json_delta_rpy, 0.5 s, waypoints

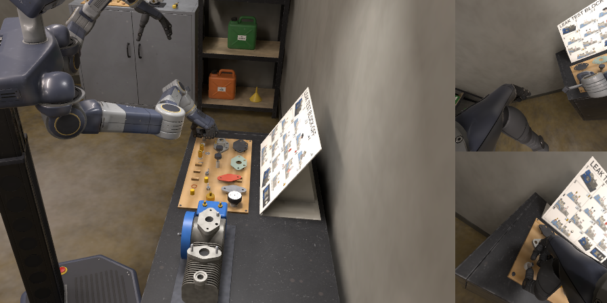R 565 82 8, 0 0 -100, 92 -40 0, 8, tips 17 30 106, 18 64 108, 6 43 74, -10 41 66, -21 39 59. L 422 300 359, 0 0 -100, -100 0 0, 96, tips 15 12 123, 21 -106 124, 4 -106 125, -13 -107 122, -28 -104 102. Base. Camera 155 -1294 887, 29 79 -55, 95 -32 4

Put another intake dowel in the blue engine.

{"right": {"position": {"x": 0.9, "y": -1.1, "z": 0.2}, "grip": 0.01, "thumb": {"thumb_x": 0.0, "thumb_y": 5.0, "thumb_z": 0.0}, "index": {"index_x": 0.0, "index_y": -5.0, "index_z": 0.0}, "middle": {"middle_x": 0.0, "middle_y": 0.0, "middle_z": 0.1}, "ring": {"ring_x": 0.0, "ring_y": 0.0, "ring_z": 0.1}, "little": {"little_x": 0.2, "little_y": 0.0, "little_z": 0.1}}, "left": {"position": {"x": 0.0, "y": 0.1, "z": 0.0}, "rotation": {"roll": 0.1, "pitch": -0.1, "yaw": 0.0}}, "base": {"forward": 0.0, "left": 0.2, "turn_left": 0.0}}
